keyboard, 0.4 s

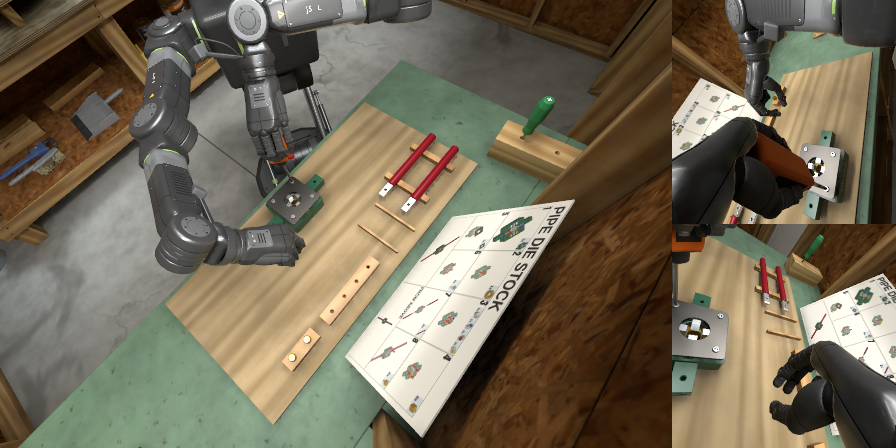R -175 613 214, 0 100 0, 94 0 34, 15, tips 15 32 124, 24 62 125, 6 62 125, -10 40 66, -22 39 59. L -191 531 424, 3 100 -2, -5 2 100, 36, tips 16 -21 124, 22 -72 125, 4 -72 125, -12 -68 120, -28 -68 109. Base. Camera 742, -9 91 40, 99 10 0

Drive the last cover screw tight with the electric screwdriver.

R> x1 L> x15 thumb -1 0 -1 index -1 1 0
